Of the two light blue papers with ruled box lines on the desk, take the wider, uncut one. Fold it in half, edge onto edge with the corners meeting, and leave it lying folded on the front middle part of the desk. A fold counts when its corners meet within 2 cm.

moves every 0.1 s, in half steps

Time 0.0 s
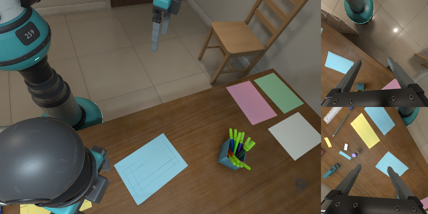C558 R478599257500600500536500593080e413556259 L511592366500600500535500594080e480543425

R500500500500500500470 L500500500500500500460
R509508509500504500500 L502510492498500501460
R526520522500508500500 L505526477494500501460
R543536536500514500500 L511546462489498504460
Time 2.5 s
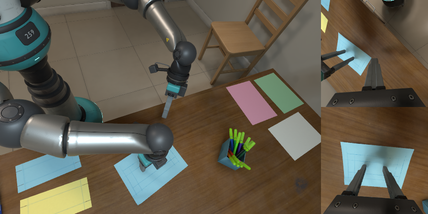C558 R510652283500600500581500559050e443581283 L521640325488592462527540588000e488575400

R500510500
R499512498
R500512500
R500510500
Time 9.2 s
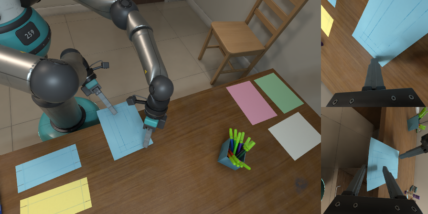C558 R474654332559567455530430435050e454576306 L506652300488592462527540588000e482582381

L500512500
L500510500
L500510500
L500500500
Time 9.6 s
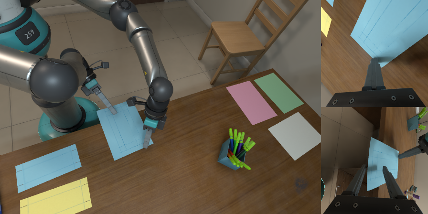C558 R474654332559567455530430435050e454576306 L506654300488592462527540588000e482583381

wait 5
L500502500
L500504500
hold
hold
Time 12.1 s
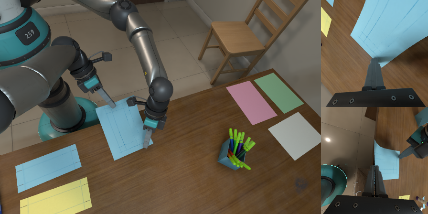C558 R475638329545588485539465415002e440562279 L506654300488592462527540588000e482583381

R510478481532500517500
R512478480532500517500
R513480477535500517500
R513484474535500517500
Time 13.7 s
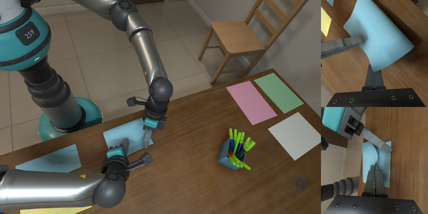C558 R489647299505570571531567433002e421584263 L506654300489592462527540588000e482583381

R507528484507500505500
hold
hold
hold
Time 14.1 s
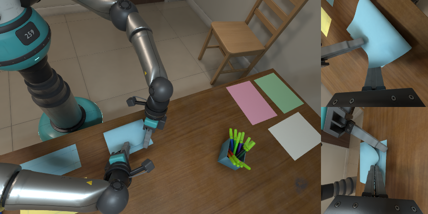C558 R489649298504568573530569434002e424587265 L506654300488592462527540588000e482583381

hold
R504504498
R504506495
R504508495
R504510495
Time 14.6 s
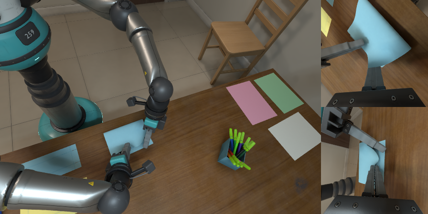C558 R490650298504568573530569434002e425588266 L506654300488592462527540588000e482583381

R504512498
R500512500
R500500500 L500500500
hold
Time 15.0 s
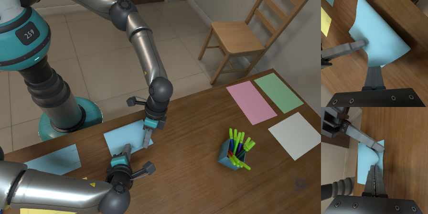C558 R490651297504568573530569434002e425589267 L506653300488592462527540588000e482583381

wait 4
R500502500
hold
L503496501
L505490502
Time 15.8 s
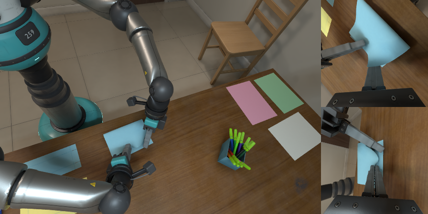C558 R491651297504568573530569434002e425589267 L506653300488592462527540588000e482583381

L519480506
L531470510
L541450512
L542440514
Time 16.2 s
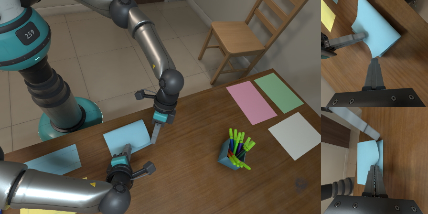C558 R491651297504568573530569434002e425589267 L513644302488592462527540588000e482580380

L528458510
hold
hold
hold
L501496502504510495540
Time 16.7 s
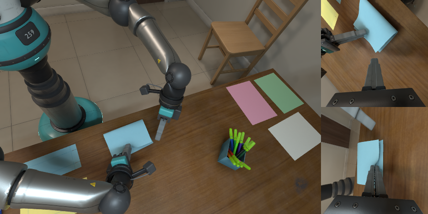C558 R491651297504568573530569434002e425589267 L515641303488592462527540588000e482577379

L500492504508520493540
L497492506510526490540
L494492510512530489540
L491494512513532491540
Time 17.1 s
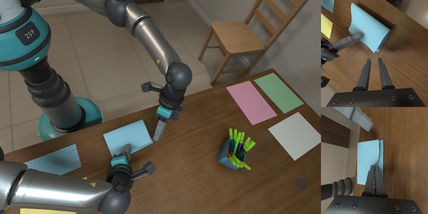C558 R491651297504568573530569434002e425589267 L515639305488595471545531584026e480575375

L488494511513532491540
L484496513514532488540
L481498515514530488536
L478500514515530490500
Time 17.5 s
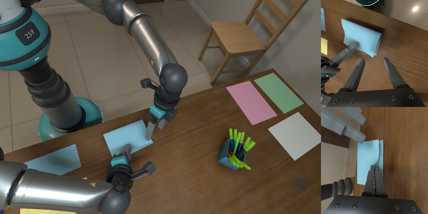C558 R491651297504568573530569434002e425589267 L512638307491598483566519573062e479573373

L476498515513532491500
L474498514512532489500
L473500517512530489500
L465502515513530491500
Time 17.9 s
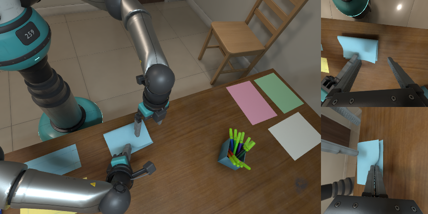C558 R491651297504568573530569434002e425589267 L506638311497600494582506556080e480570375

L457504512512528493500
L437514498509516495500
L421526484
L429540496
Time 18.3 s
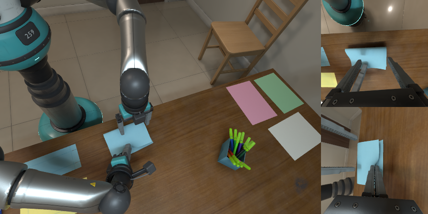C558 R491651297504568573530569434002e425589267 L496640311501600500589499545080e480568376

L451548515
L474546523e508512518
L487540518e506508515
L495534512e503514510
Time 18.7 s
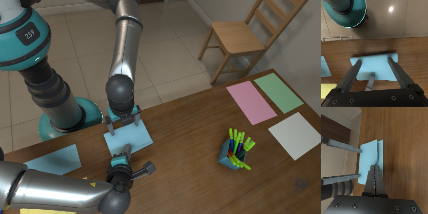C558 R490651297504568573530569434002e425589267 L486650314501600500589499546080e482571379

L495530507e501516506
L497522504
R500502500 L497516504
hold
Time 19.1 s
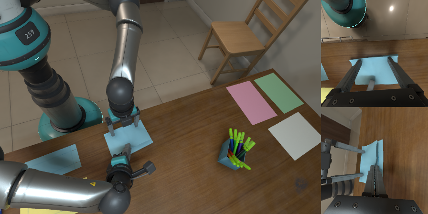C558 R490651297504568573530569434002e425589267 L486654315501600499589500546079e482573379

hold
R500498500500500500510
R501494497500500500508
R500486488 L499512503
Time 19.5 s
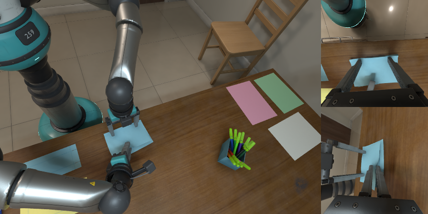C558 R490650298504568573531569434011e425588267 L486654315501600499589499545079e482573379

R500480475 L499512503
R500464466
R500458459 L499508503
R499462469493500495500 L499492503
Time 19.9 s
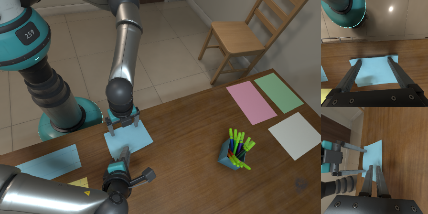C558 R490643291504568573530568434009e425585266 L486654315501600500589499545079e482573379

R496468484484500491500 L498474501
R493472492479500491500 L491468496
R493474492481500490500 L483476494
R493474492481500490500 L480494493
